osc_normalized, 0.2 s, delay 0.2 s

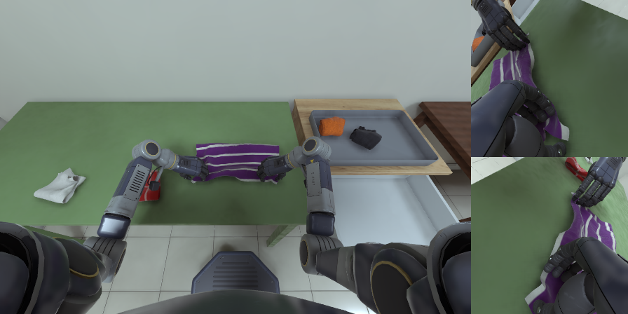R 448 -144 815, 7 0 -100, 1 100 0, 41, tips 15 19 124, 21 75 125, 4 75 125, -13 76 122, -28 77 109. L 453 165 816, 14 -2 -99, 1 100 -2, 39, tips 15 -20 124, 21 -74 125, 4 -74 126, -13 -75 121, -27 -76 110. Base. Head 0 56. Camera 103 0 1491, 56 0 -83, 0 -100 0

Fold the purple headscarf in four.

[0.000, 0.000, 0.000, 0.000, 0.000, 0.000, 0.37, 0.000, 0.008, 0.000, 0.000, -0.010, 0.001, 0.000, -0.015, 0.000, 0.000, -0.018, 0.000, 0.000, -0.015, 0.000, 0.000, 0.000, 0.000, 0.000, 0.000, 0.000, 0.41, 0.000, -0.011, 0.000, 0.000, 0.008, 0.000, 0.000, 0.020, 0.000, 0.000, 0.013, 0.000, 0.000, 0.008, 0.000, 0.000, 0.000, 0.000, 0.000, 0.000]
